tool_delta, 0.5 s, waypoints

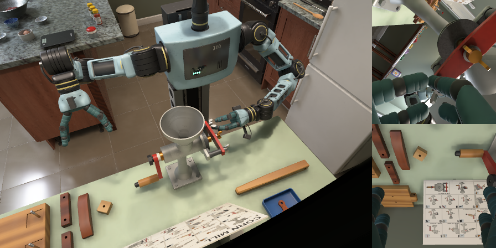R -329 540 444, 18 87 -46, 93 0 37, 112, tips 19 -66 131, 19 66 131, -19 66 131, -19 -66 131. L 75 679 570, -93 0 -37, 24 -77 -60, 0, tips 1 -1 132, 19 -13 106, -19 -13 106, -19 13 106. Base. Camera 832, -4 76 65, 100 5 0

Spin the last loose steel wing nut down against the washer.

R500500500500500500500t500500500i500500500m500500500r500500500 L499522501501500500500t500499500i500500500m500500501r500501501 B499500500
